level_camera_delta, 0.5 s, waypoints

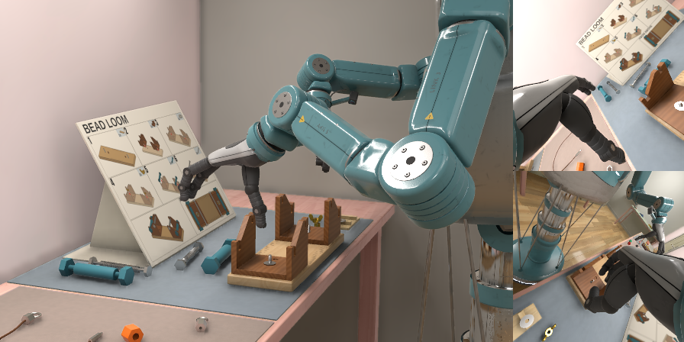R 141 330 1689, 0 100 0, 0 0 -100, 17, tips 17 25 106, 17 69 108, 6 43 74. L -52 318 1305, -18 98 11, 84 21 -51, 96, tips 15 24 116, 21 -117 118, 4 -118 119. Base. Camera 471, 0 19 98, 100 0 0

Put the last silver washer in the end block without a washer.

R539509576500448500501t500500500i500500500m500500499 Lt500500500i500500500m500501500 B500500500
